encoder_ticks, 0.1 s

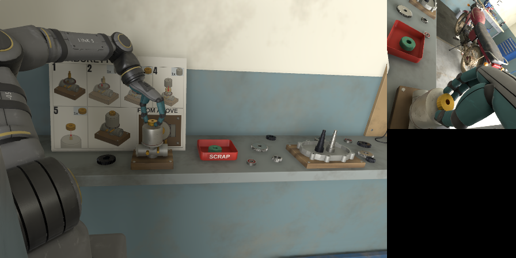R joints 138 -51 98 84 14 87 89, 448 -146 133, 0 1 -100, -57 -82 -1, 27, tips 13 20 104, 21 59 106, 5 59 105. Torso joints 485. Base. Camera -227 -163 376, 92 -14 -36, -13 -99 6
3613,1463,3167,3002,2209,3033,3066,27,13,20,104,21,59,106,5,59,105,485,0,0,2048

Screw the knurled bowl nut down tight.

3415,1610,3102,3220,2107,2716,2796,33,13,18,104,20,63,105,5,62,104,485,0,0,2048
